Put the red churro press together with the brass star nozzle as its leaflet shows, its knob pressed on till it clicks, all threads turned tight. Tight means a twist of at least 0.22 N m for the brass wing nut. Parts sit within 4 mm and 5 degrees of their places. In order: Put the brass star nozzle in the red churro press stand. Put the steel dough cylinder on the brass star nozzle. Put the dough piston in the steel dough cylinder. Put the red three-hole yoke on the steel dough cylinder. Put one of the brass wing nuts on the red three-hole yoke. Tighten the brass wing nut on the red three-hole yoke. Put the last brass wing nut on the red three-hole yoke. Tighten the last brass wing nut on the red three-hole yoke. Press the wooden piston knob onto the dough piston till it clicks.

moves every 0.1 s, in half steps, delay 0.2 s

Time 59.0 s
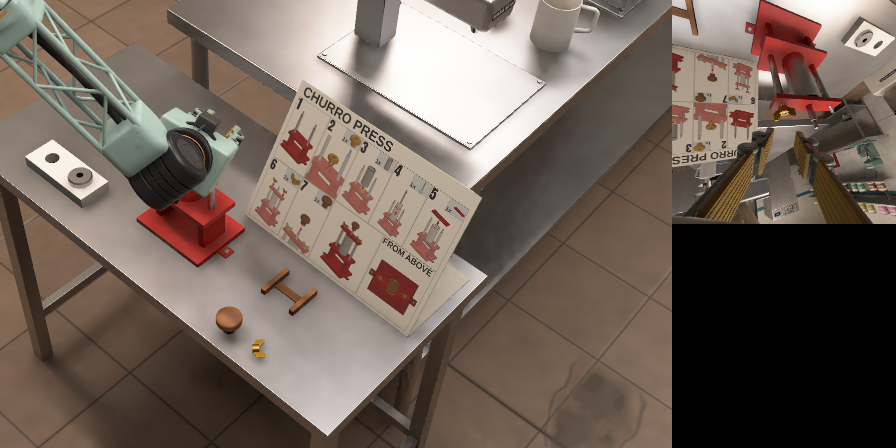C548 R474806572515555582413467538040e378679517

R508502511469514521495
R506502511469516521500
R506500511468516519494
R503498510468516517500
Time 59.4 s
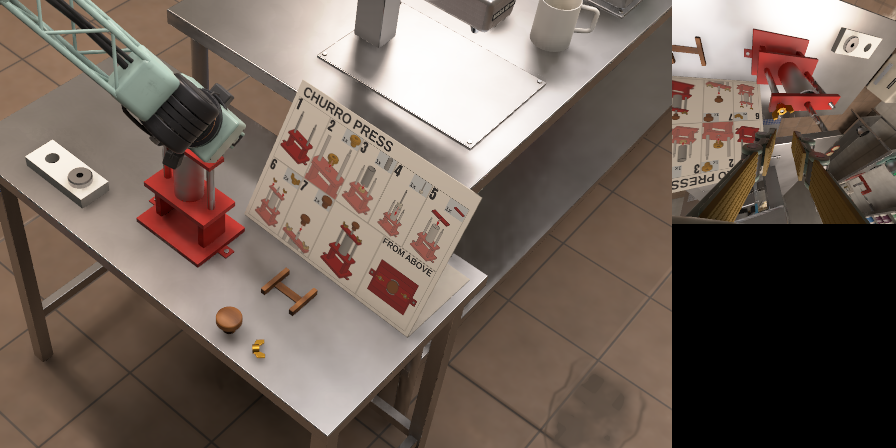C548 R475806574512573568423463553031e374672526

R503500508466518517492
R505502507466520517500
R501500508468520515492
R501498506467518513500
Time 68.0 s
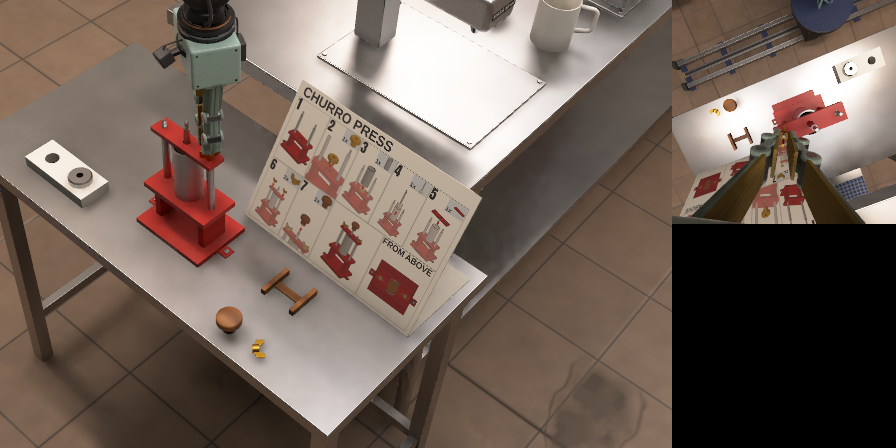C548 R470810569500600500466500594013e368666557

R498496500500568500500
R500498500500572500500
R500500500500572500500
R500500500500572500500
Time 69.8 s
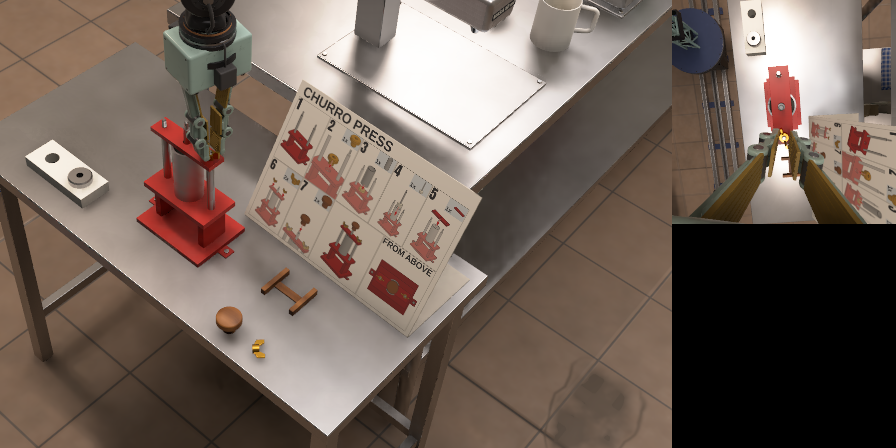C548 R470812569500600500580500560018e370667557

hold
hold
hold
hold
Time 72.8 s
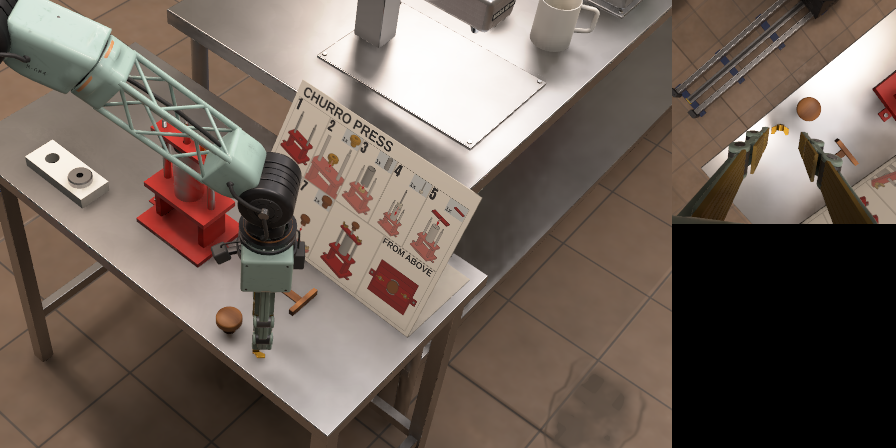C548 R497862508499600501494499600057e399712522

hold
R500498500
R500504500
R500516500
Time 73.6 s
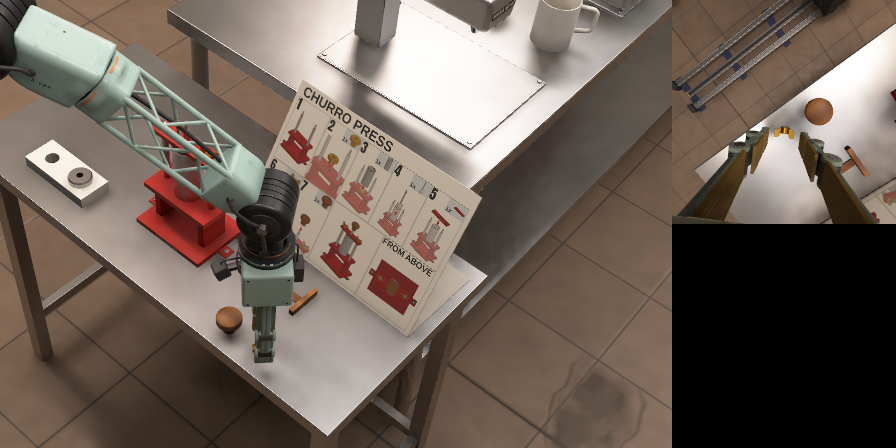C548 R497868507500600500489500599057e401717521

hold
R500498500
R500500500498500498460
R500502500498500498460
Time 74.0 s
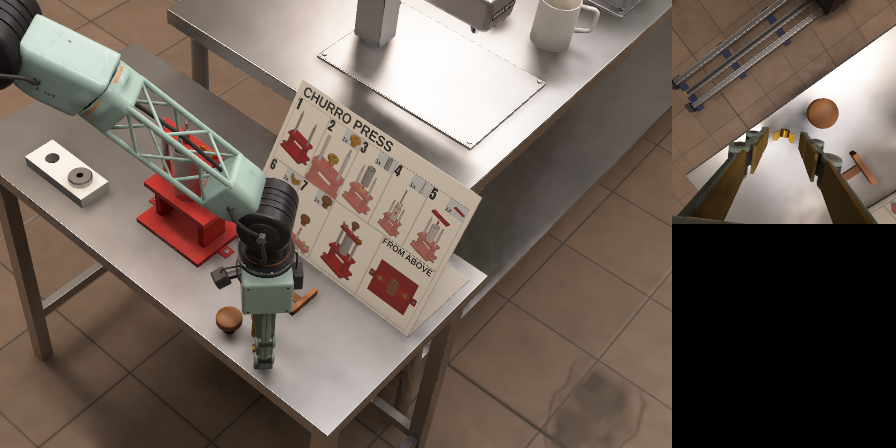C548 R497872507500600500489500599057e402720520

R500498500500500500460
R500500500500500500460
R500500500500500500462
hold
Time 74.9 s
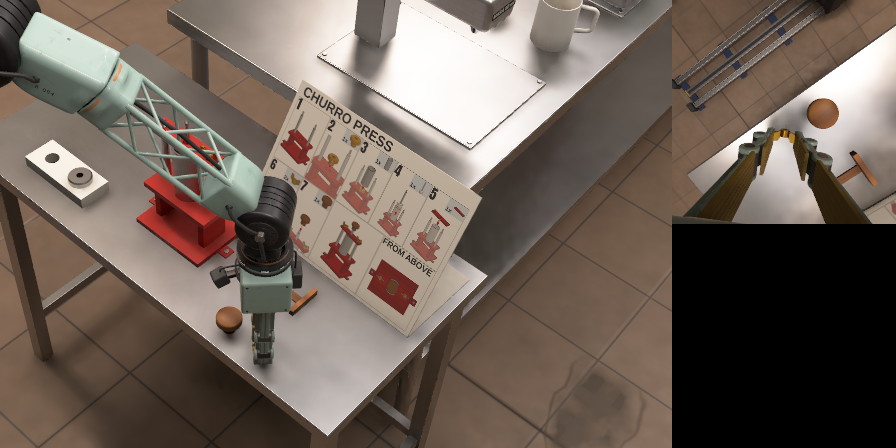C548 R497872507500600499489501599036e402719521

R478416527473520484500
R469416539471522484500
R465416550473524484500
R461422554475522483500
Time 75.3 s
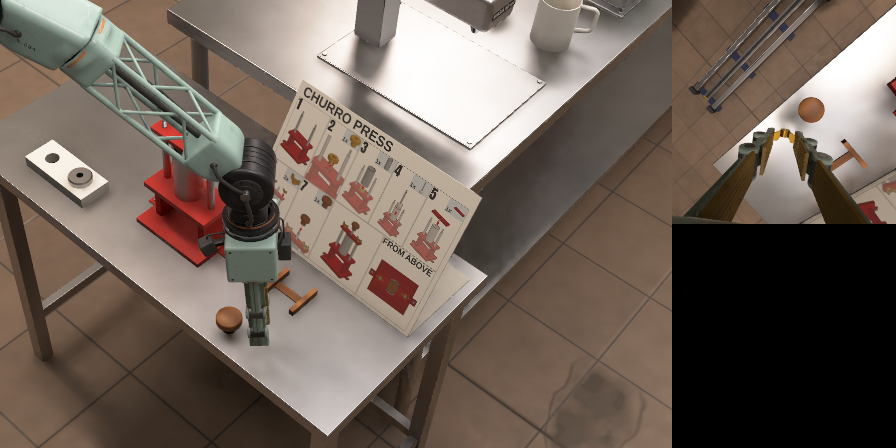C548 R495859510509599488501512599036e395702529

R457426555475522483500
R457428555477522481500
R458426557477522481500
R458422559477520479500
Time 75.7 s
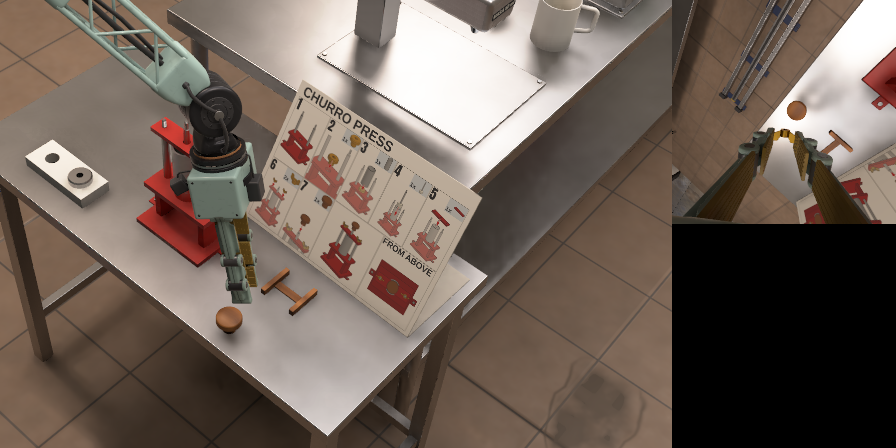C548 R487843520519593470519527594036e384684544

R458418561476520477500
R458416561476522475500
R460418560478522475500
R461424562478520475500
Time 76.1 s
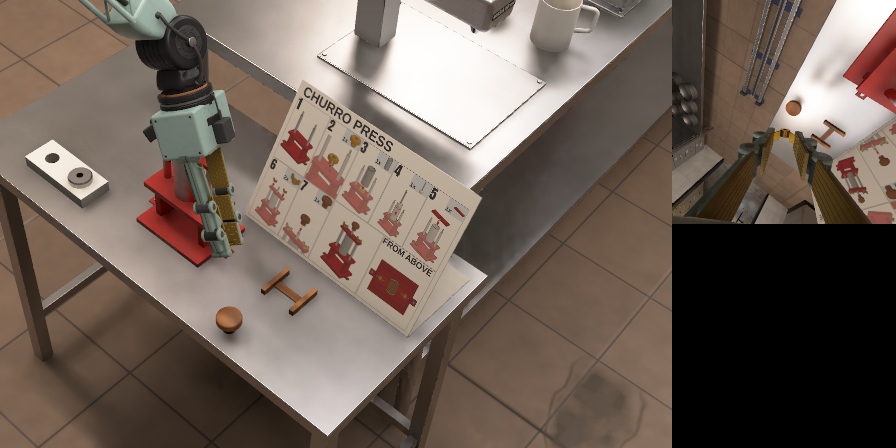C548 R478827532529584453537535586036e373671559

R461430564478520473500
R464438570478518471500
R464446574478518471500
R465454576477516469500
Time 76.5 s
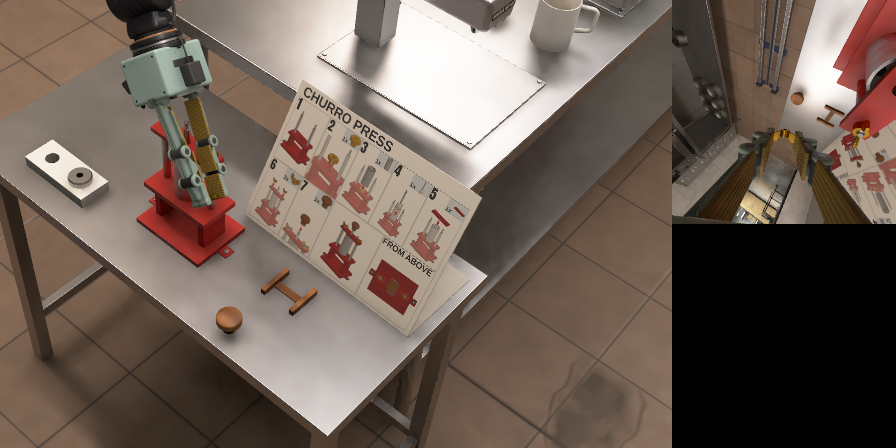C548 R470811544537570439554537575036e363664574

R463460578479516469500
R463468580479514467500
R461474580479512467500
R461484582479512465500
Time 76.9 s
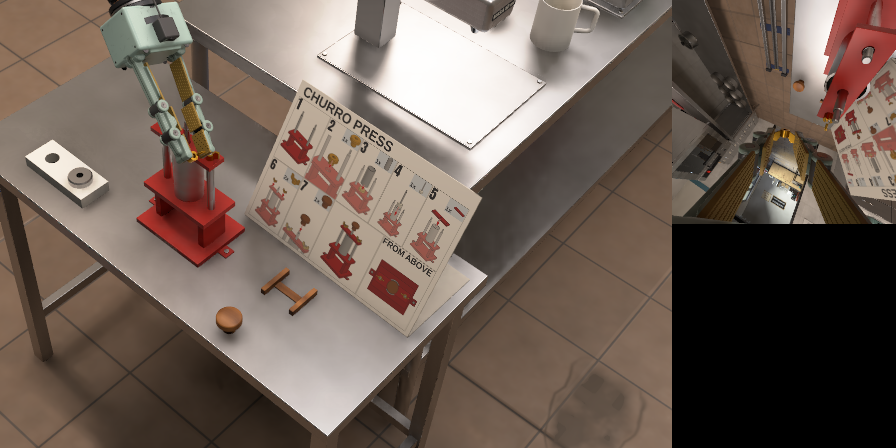C548 R463801560543553427570532564036e358666591

R457494583481510464500
R457512583481510464500
R455530581481508464500
R463544568481506464500
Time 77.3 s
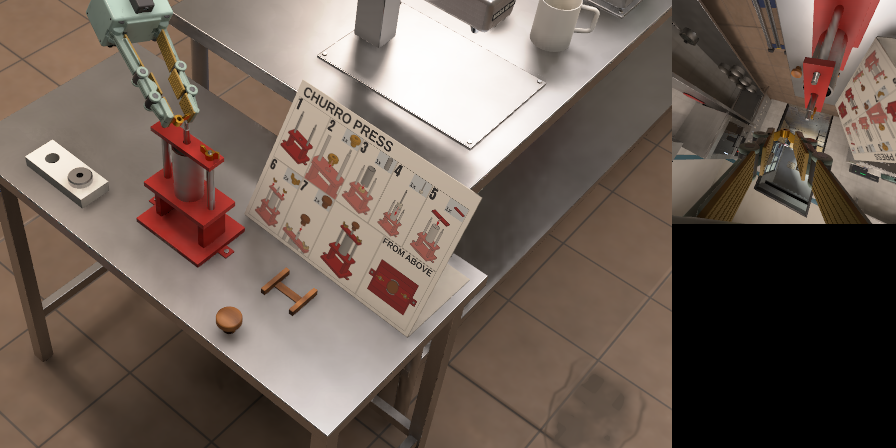C548 R455797576548533418580521555036e357673609

R471552551481504464500
R482550529483504468500
R490544516486502476500
R497526505492500485500
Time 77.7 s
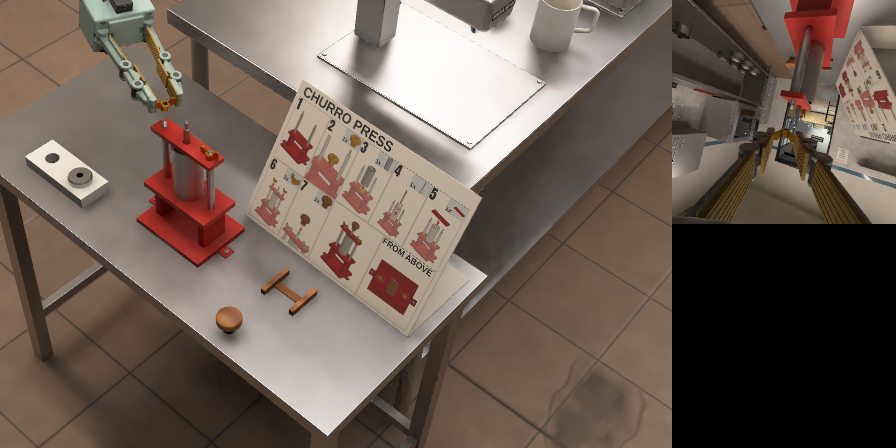C548 R447805590550511414586507550036e360692627

hold
hold
R500500500
hold
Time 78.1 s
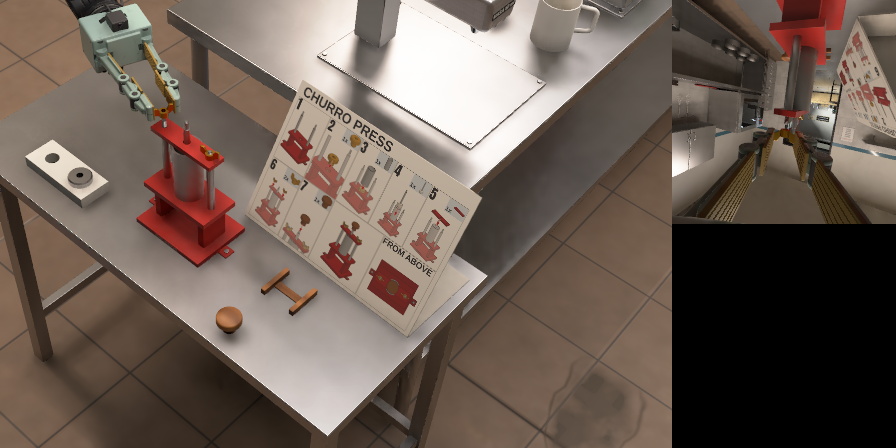C548 R446811592550499413587499550036e364705633

R500506500
R500512502
R500518502498500500500
R500518502
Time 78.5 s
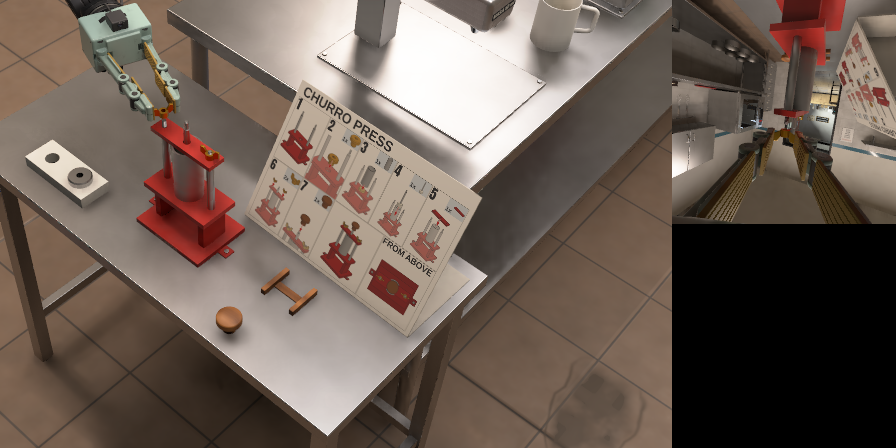C548 R446811592550500413587499550036e364705633

R500518500
R500518500
R500514500
hold
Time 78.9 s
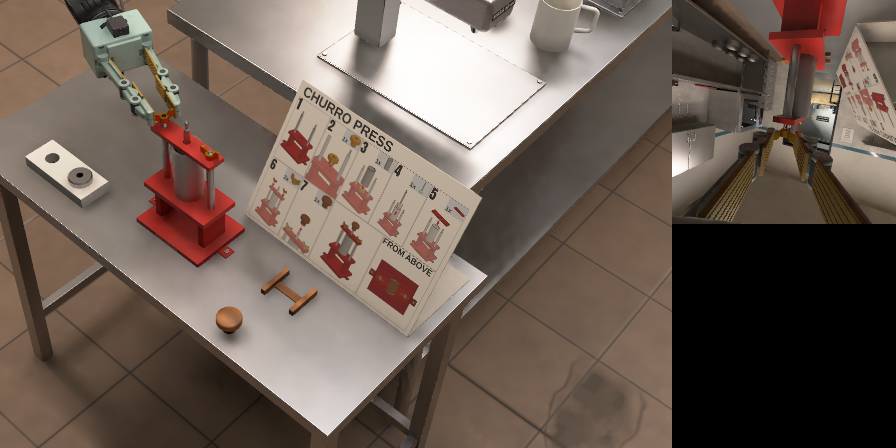C548 R446814592549499413587500549036e366708634

hold
R500502500502500502513
hold
hold
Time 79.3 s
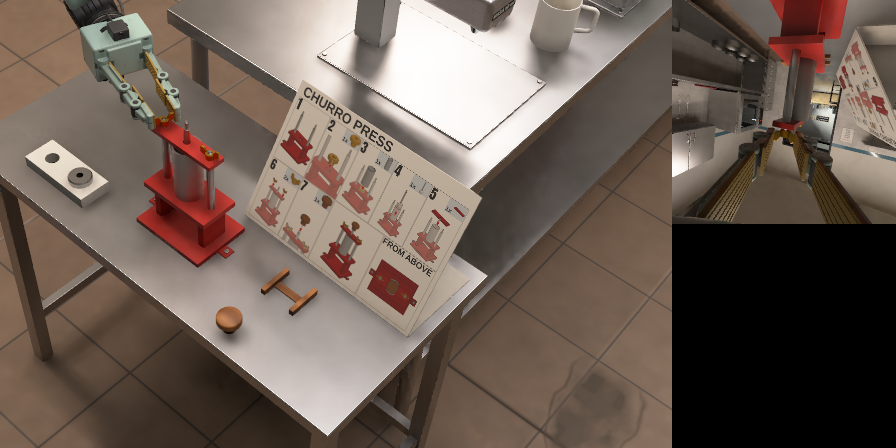C548 R446816592550499413587500550036e366710635

hold
hold
hold
R500480500501500504500
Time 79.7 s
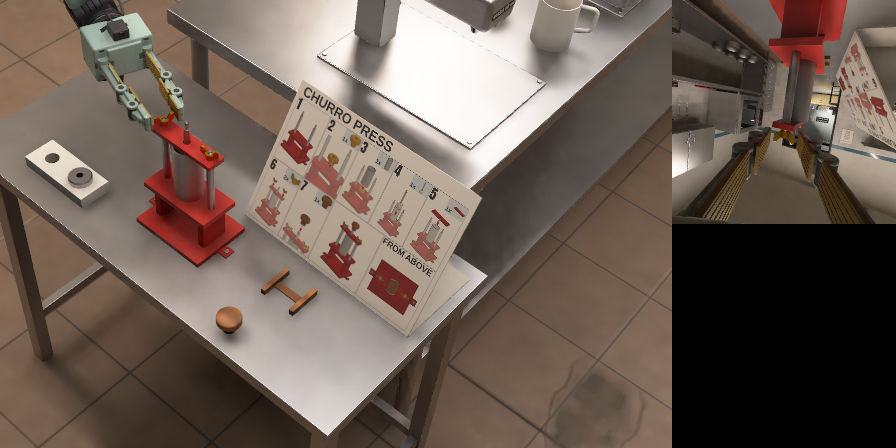C548 R446816592550500413587500550050e366709635

R500460502500500512500
R499448504501500524500
R499452506503500536500
R499462510504498540500
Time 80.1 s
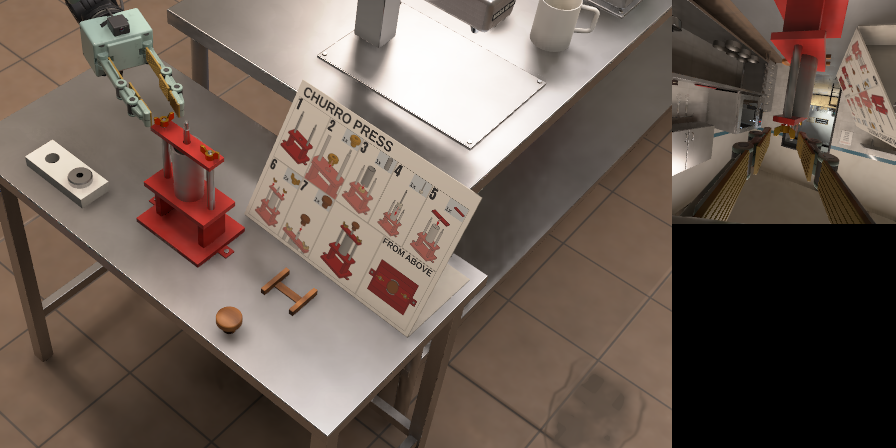C548 R446812592550501413587503550050e364705634

R500474514504496540500
R502490516502494540500
R502496514502494540496
R501500508504492540500
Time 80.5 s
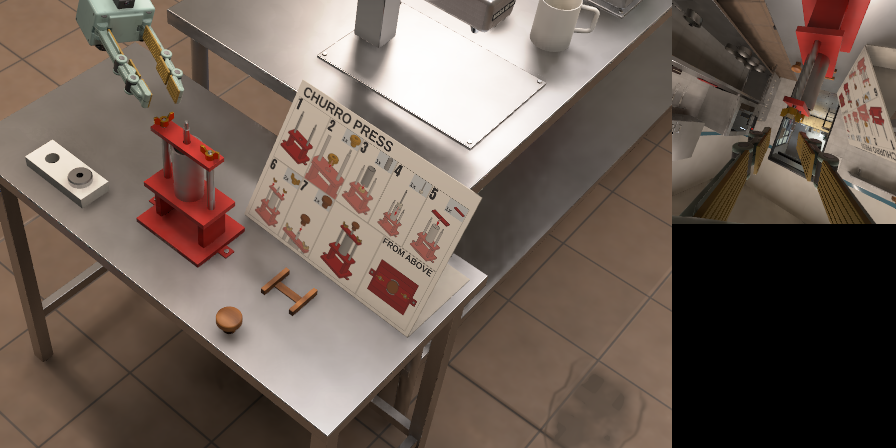C548 R446805594549516414582525551050e358690629

R501500506506490540494
R500498502506488540500
R502500500506488540500
R500500498506486540500
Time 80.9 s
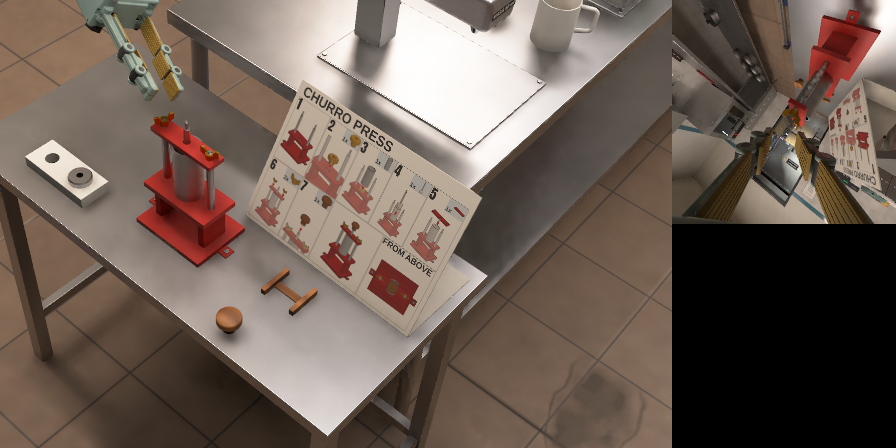C548 R446804596547530417569546556043e354682624

R502498498506486540494
R500498498505484538500
R502500498507484537500
R500500498507482535500
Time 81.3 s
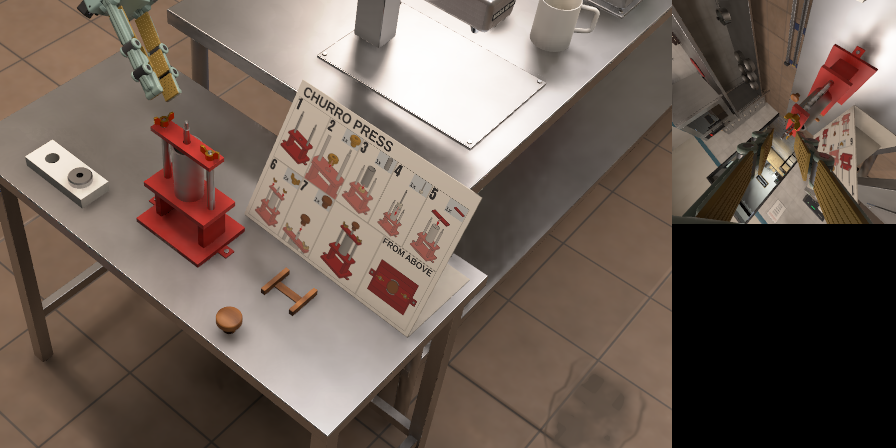C548 R446804596544545422548561563037e351674617

R502500498507480535494
R500502498507478535500
R500500498509478535497
R500502500509478535500
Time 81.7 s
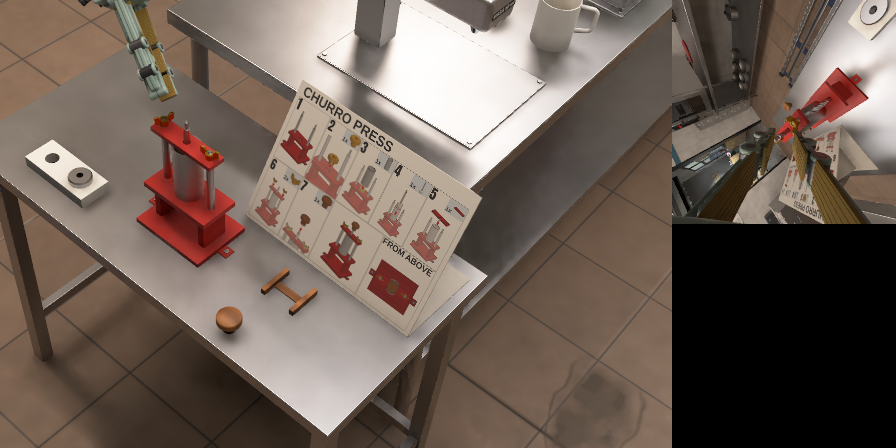C548 R446804596540558429523568569031e348667610

R500502500509478533497
R498502500509476531500
R500502498511474531496
R498500500511474531500
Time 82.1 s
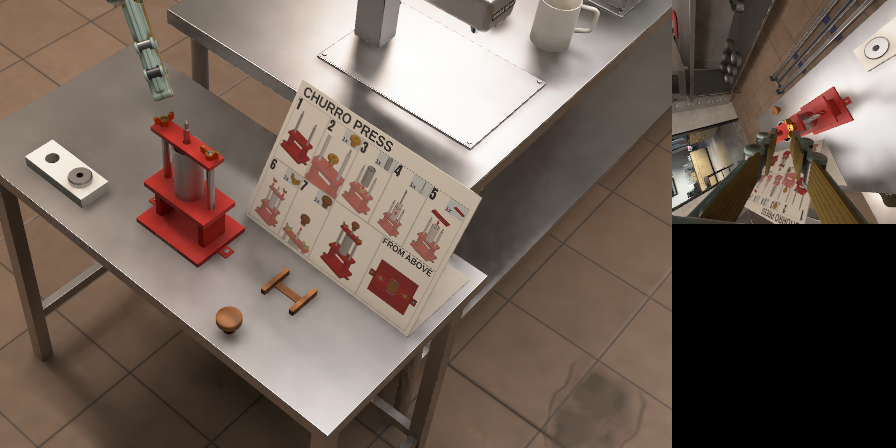C548 R446805596535571438495567574025e347661603

R500502500511472531496
R498504502512472529500
R498502500512472527497
R498502500512470527500
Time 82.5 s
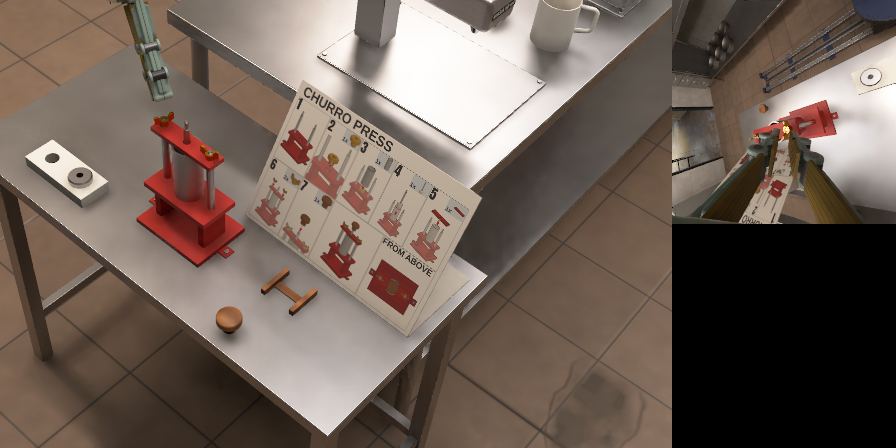C548 R446805596529581449467559574017e346657596

R498504502512470527496
R498504500514470524500
R498504502516468524500
R498502500515468522500
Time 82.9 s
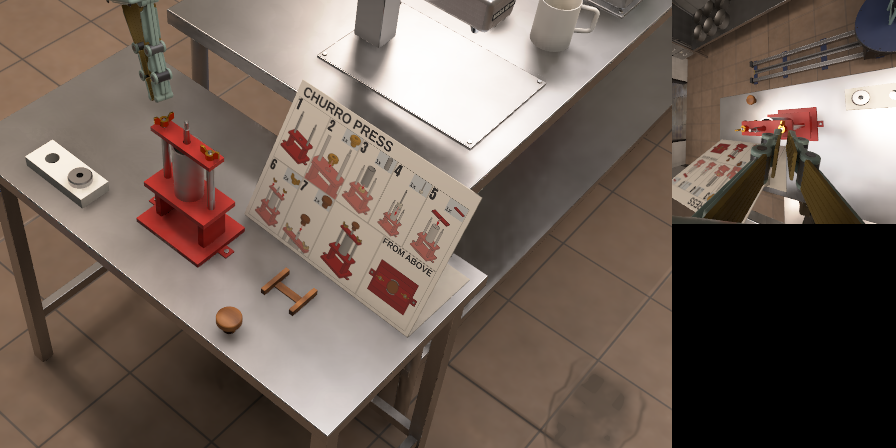C548 R445805596522589461442545568010e346654589

R500500502515468522490
R500500502515468520500
R500500502517466520500
R498502500519466518500
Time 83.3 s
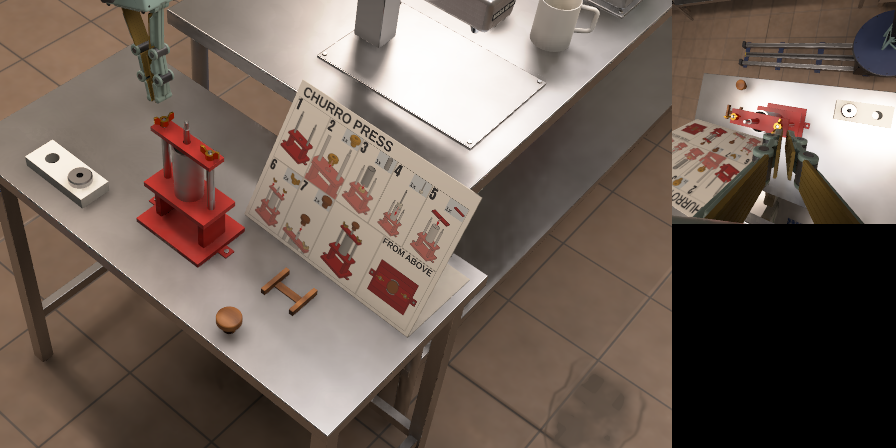C548 R445806597515595474422528556001e347653582

R500504500519466517500
R500506500518466516500
R502508502518468514500
R500508500516474510500
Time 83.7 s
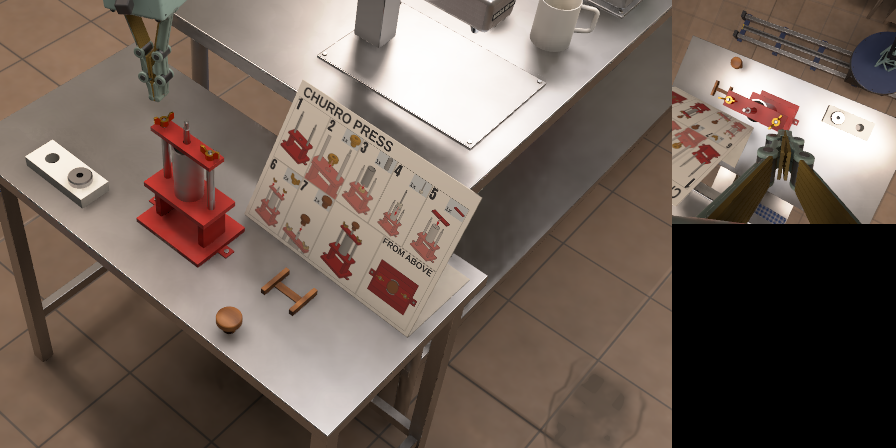C548 R445806597507599487408512538000e349653576

R500506500513480508500
R498504500509488505500
hold
hold
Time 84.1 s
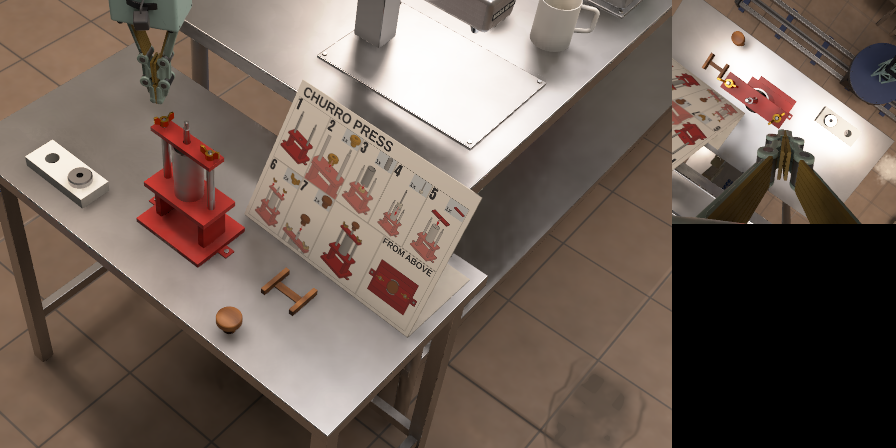C548 R445808597501600498402501520000e352654571

R500500502
R500502500
R500514500
R506526499
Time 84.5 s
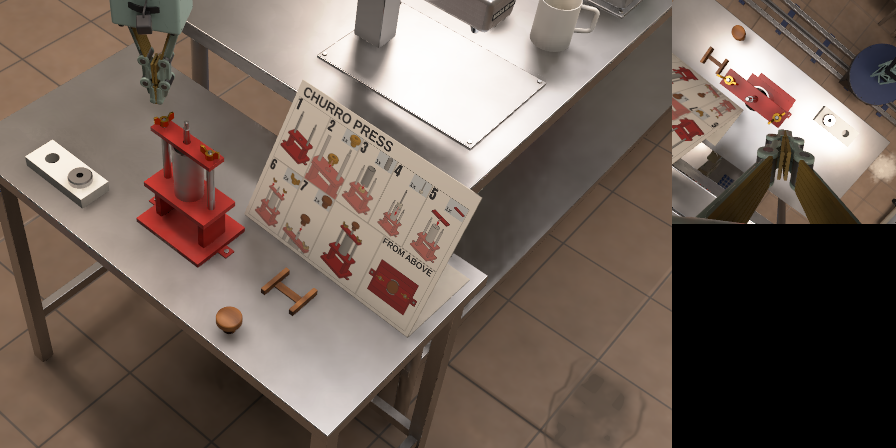C548 R445808597500600500402500518000e353654571

R536524495
R562512483
R558502457
R530500431
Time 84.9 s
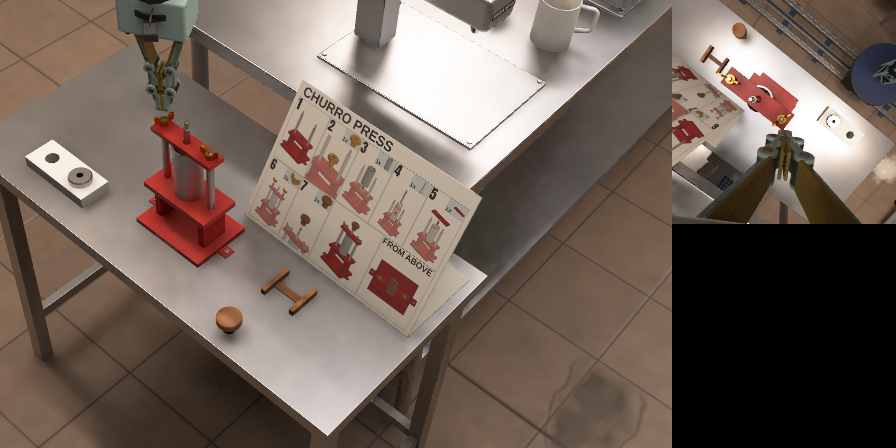C548 R449812597500600500402500518000e356657571

R494498420
R465500426
R438500461498500498500
R425498497
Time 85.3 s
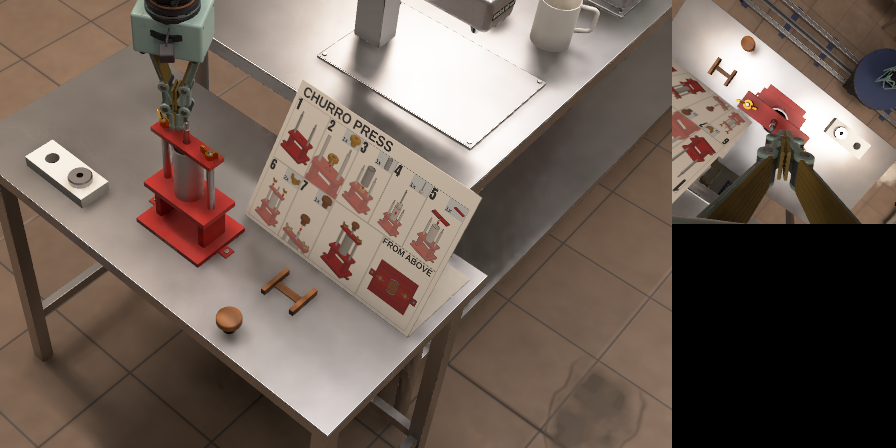C548 R454812583499600501402499518000e360660565

R439498541
R468500569
R506502582
R535502576
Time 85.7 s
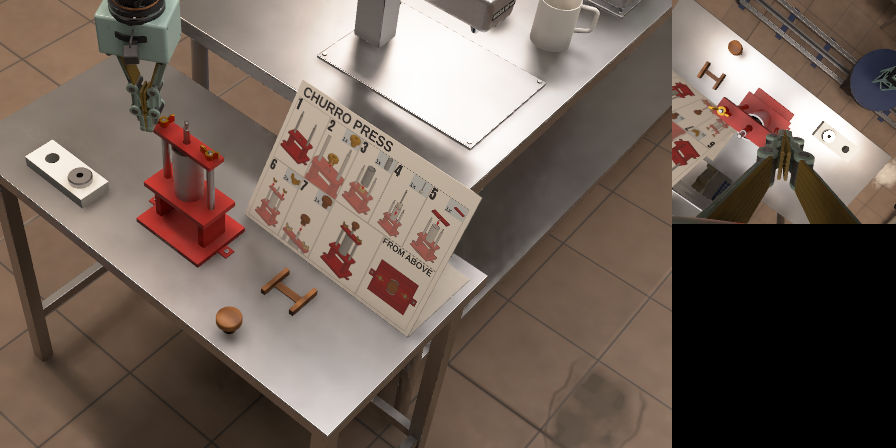C548 R441812585501600501402501518000e352652563

R560502540
R575502501
R561502459
R532502431
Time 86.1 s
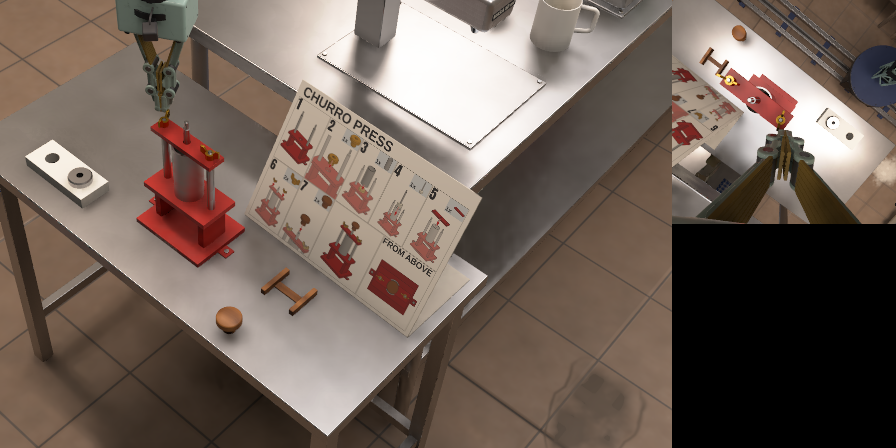C548 R449812596499600498402500518000e356657572

R494500418
R467500426
R438498461
R425498497
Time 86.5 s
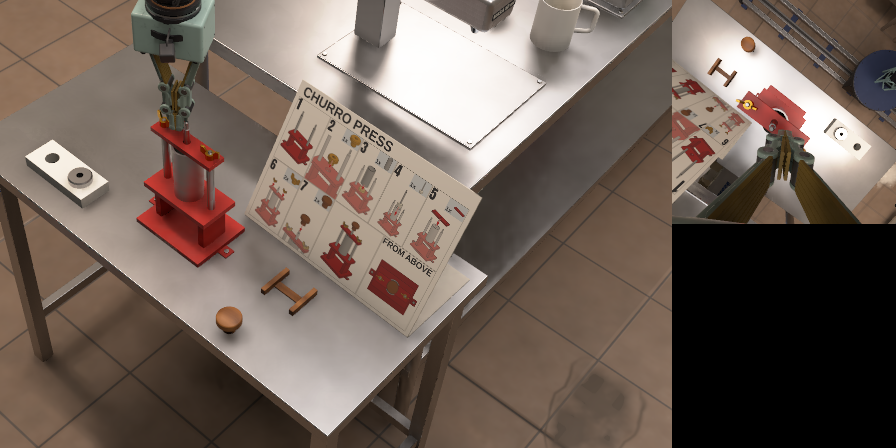C548 R454812583499600500402499518000e361660565

R439500541
R468500569
R506502582
R535500574
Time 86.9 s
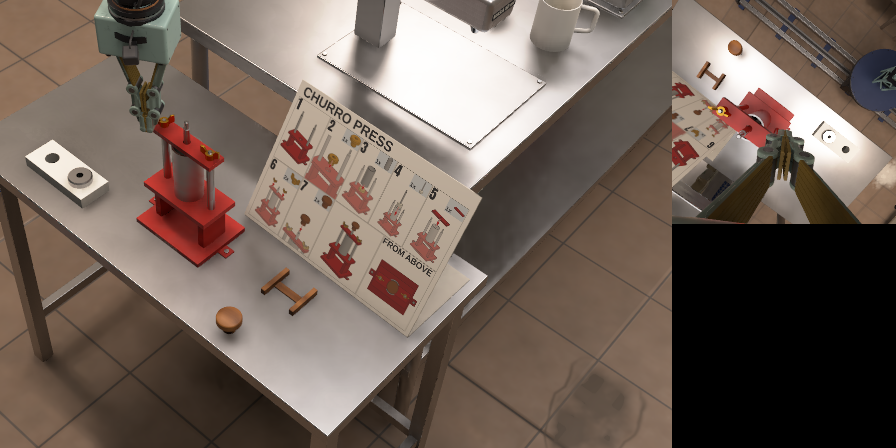C548 R441812585501600500402501518000e352652564

R562502539
R575502501
R561502459
R532502431
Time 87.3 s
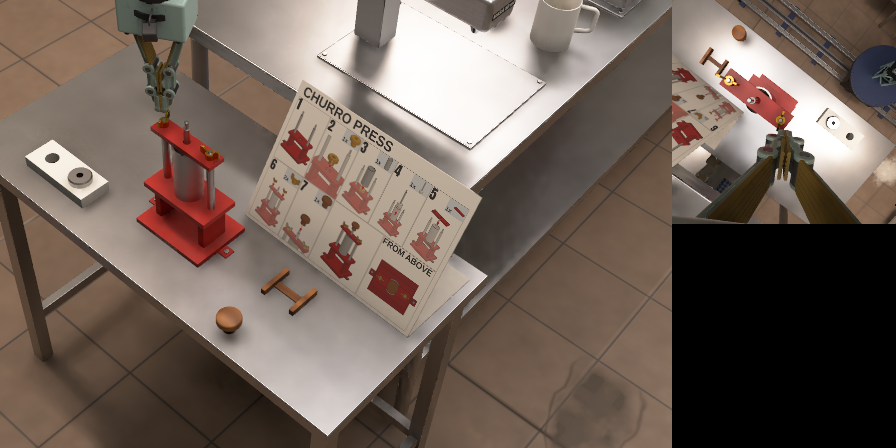C548 R449812596500600499402500518000e356657572

R494500418
R467500426
R438498461
R425498499
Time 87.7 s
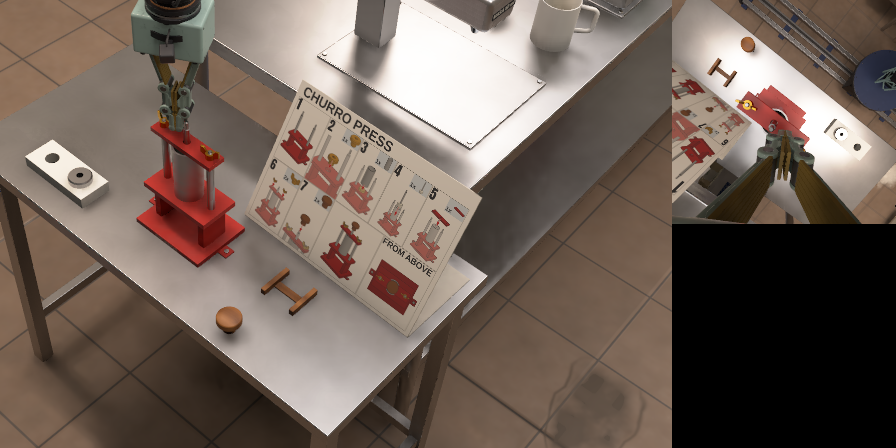C548 R454813583499600500402499518000e361660565

R439500541
R470500569
R508500582
R535502576
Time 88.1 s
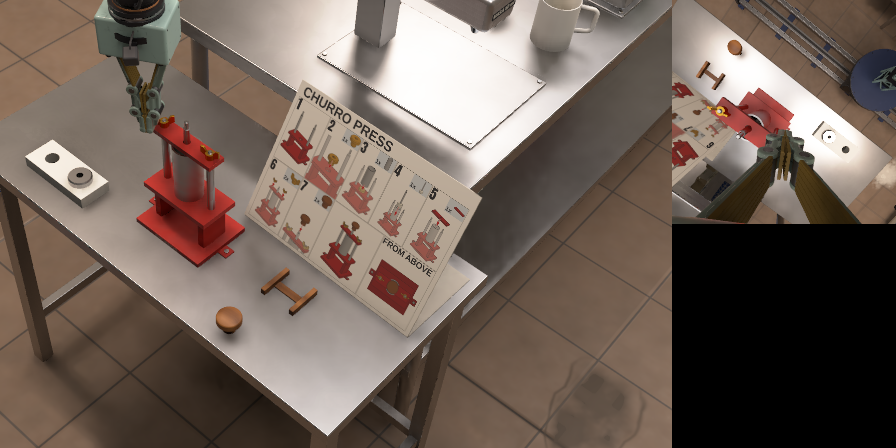C548 R441812585501600500402501518000e352652564

R560502540
R575502501
R563502459
R532502431
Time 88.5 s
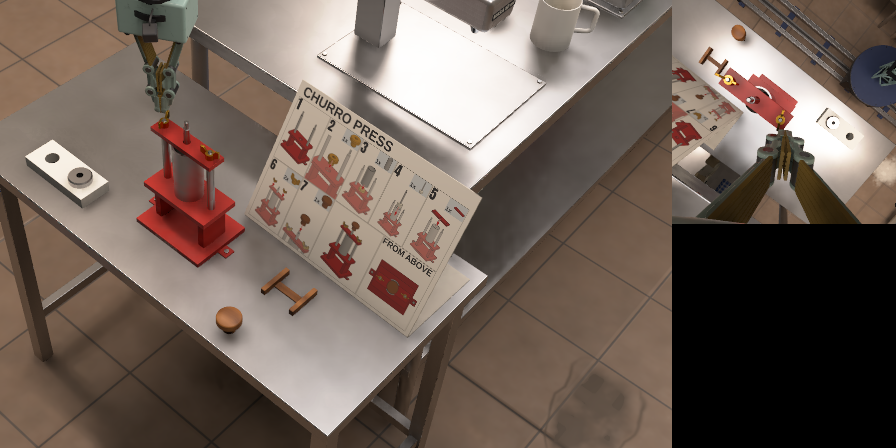C548 R449812597499600498402500518000e356657572

R494500418
R467500424
R437500459
R425498497
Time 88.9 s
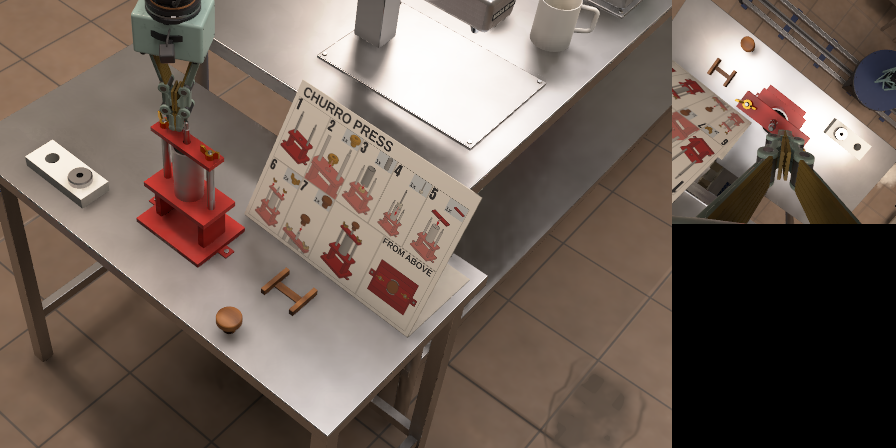C548 R454813583499600500402499518000e361660565

R439498541
R468500569
R508502582
R529502577
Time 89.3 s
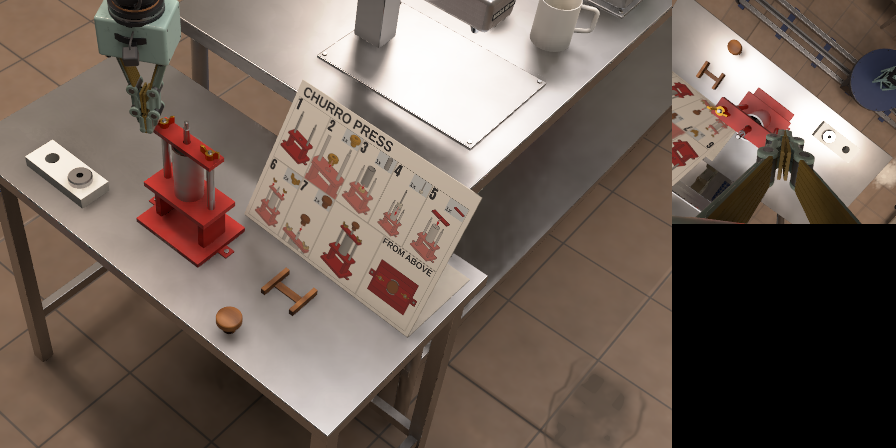C548 R441813585502600500402501518000e352652564

R531502546
R520498515
R508482499
R505470491504500497513
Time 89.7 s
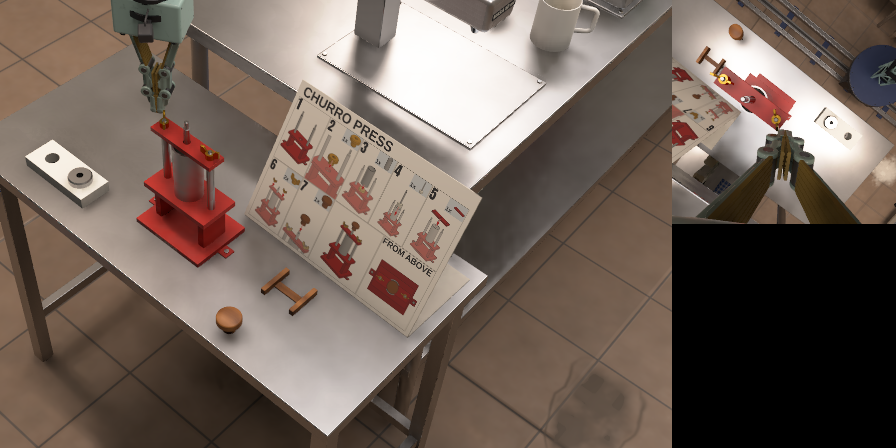C548 R445813597499600498402499518000e355657572

R509474464502500498500
R514490441
R511502452
hold
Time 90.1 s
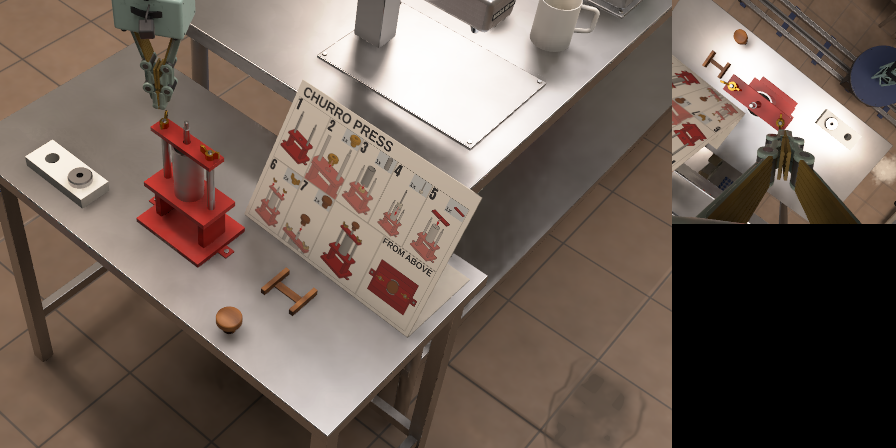C548 R447808593501600500402501518002e354655570

R500498500
hold
hold
hold
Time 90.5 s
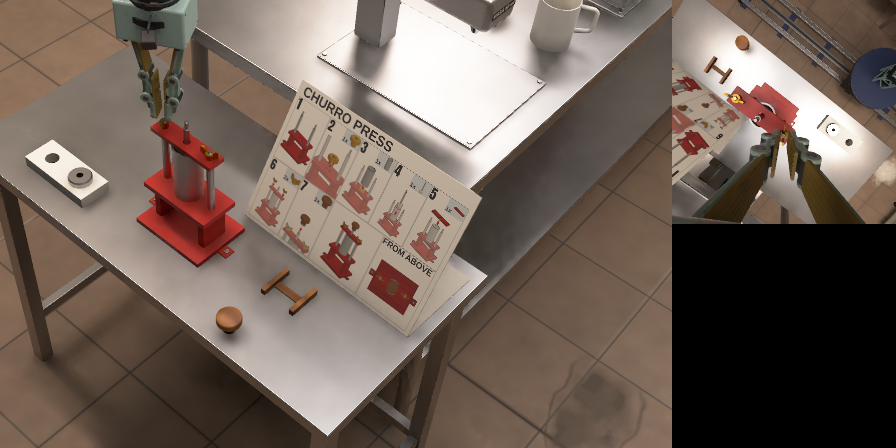C548 R448809588500600500402500518013e355655566

R500514500
R500526498500504500500
R502524498500530500500
R502508498500558500500
R500498500500574500500
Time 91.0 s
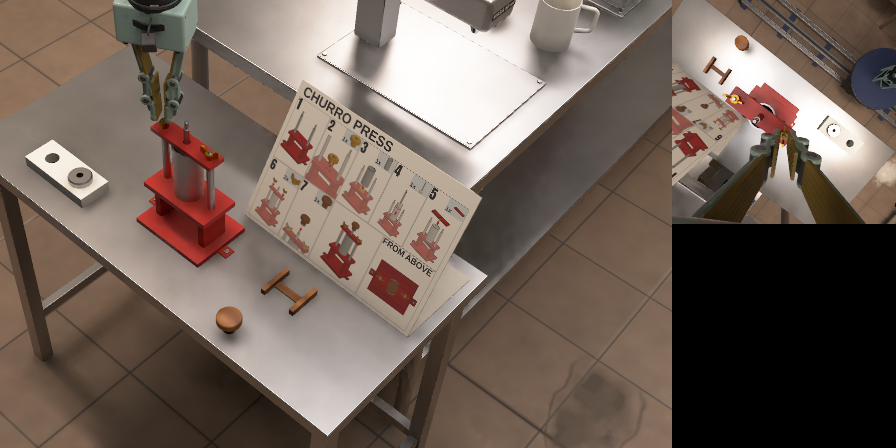C548 R448811588500600500402500519013e356656566

R500500500500576500500
R500500500500576500500
R500500500500576500500
R502500500500576500500
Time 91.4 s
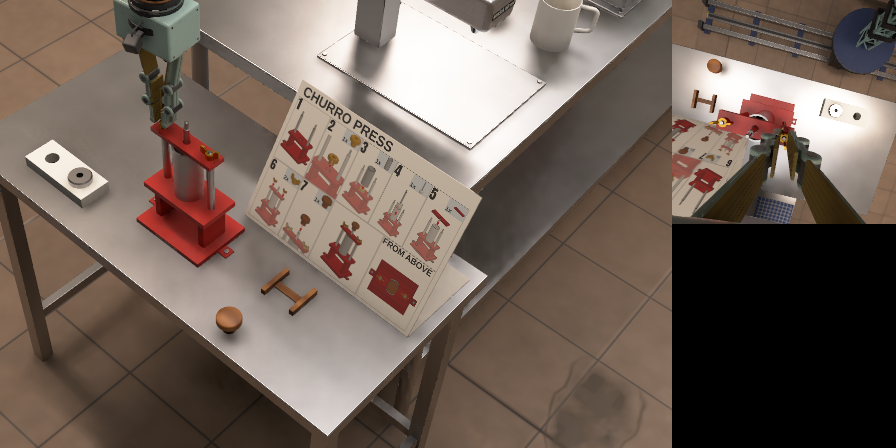C548 R448812588500600500421500561013e356656567

R502500500500576500500
R502500500500576500500
R500500500500576500500
R500500500500576500500
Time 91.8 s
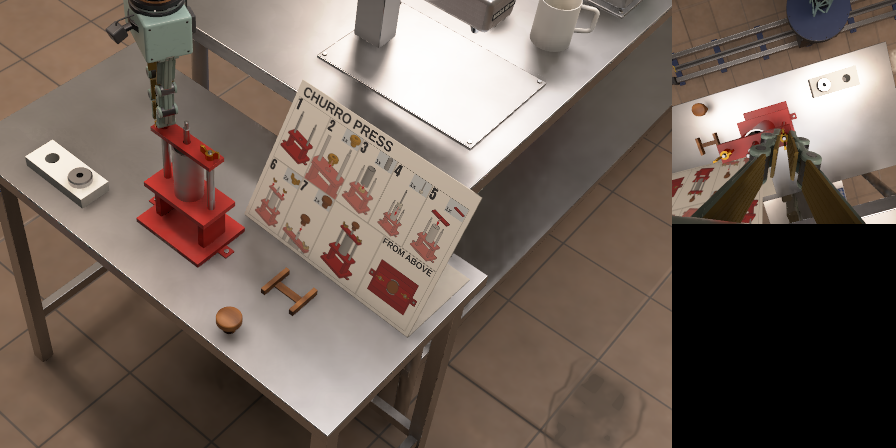C548 R448812588500600500464500593013e357657567

R500500500500572500500
R502500500500548500496
hold
hold
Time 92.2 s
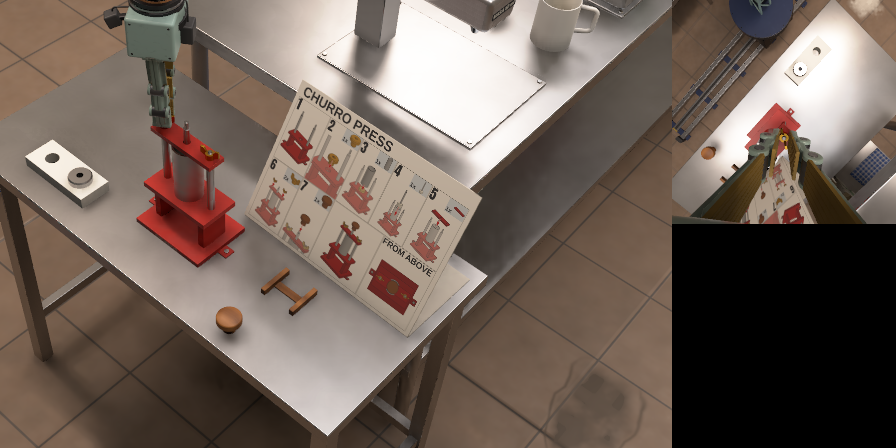C548 R448812588500600500515500599016e357657566

hold
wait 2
R500500498500504498510
R500500498500504498509
hold
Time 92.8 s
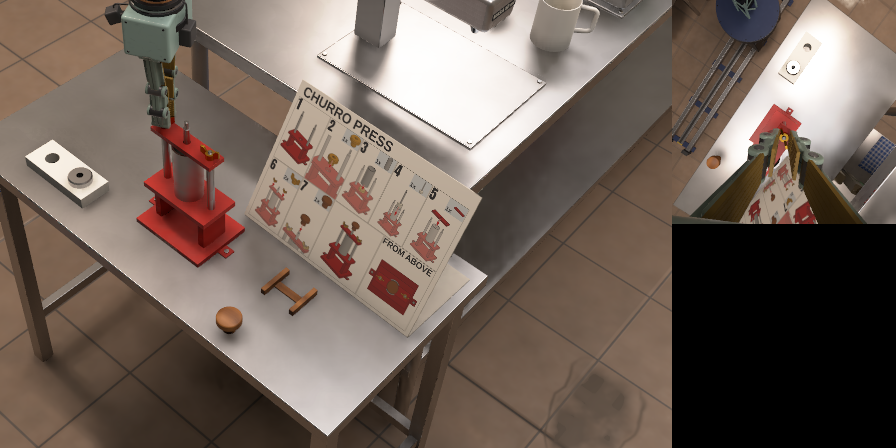C548 R448812588499600500522500597017e357657566

hold
hold
hold
hold
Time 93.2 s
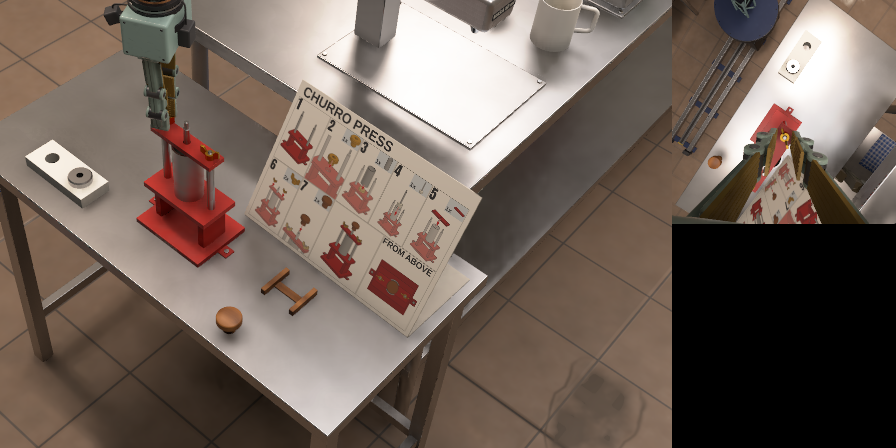C548 R448812588500600500524500597026e356656566

hold
R500486500
R500474498
R500466486
R499472468
R497478438
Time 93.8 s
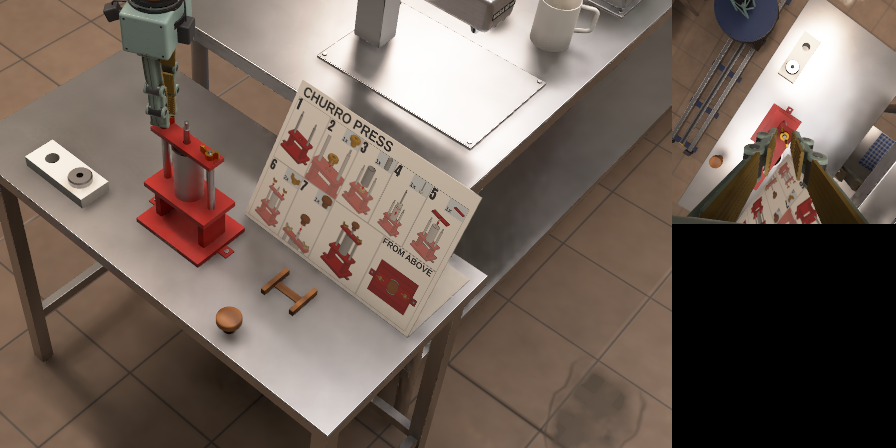C548 R448809588500600500524500597026e355655566

R497484411500500502511
R503502394
R513524393498500502524
R526542401498500500500
